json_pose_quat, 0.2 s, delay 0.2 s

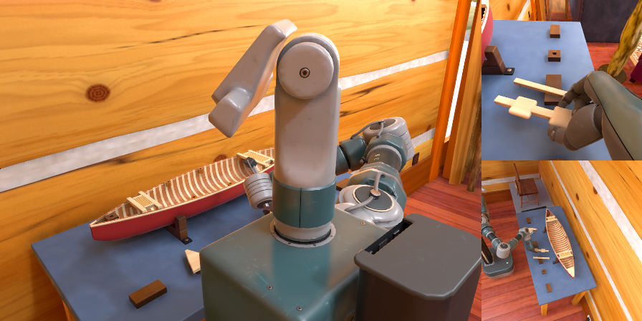R 473 -397 59, 52 -18 -83, -32 -95 1, 17, tips 15 24 124, 15 67 125, 7 44 67, -10 40 60, -21 39 54. Base. Camera -201 312 650, 70 -60 -40, -66 -75 -3
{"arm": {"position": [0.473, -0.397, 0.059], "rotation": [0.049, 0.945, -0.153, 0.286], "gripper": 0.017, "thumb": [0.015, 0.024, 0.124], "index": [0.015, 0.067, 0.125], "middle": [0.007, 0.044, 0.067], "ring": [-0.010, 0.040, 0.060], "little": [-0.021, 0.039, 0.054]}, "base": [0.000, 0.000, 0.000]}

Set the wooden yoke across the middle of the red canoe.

{"arm": {"position": [0.470, -0.381, 0.149], "rotation": [0.037, 0.951, -0.107, 0.289], "gripper": 0.002, "thumb": [0.017, 0.043, 0.119], "index": [0.018, 0.048, 0.119], "middle": [0.007, 0.044, 0.063], "ring": [-0.010, 0.041, 0.057], "little": [-0.021, 0.040, 0.052]}}
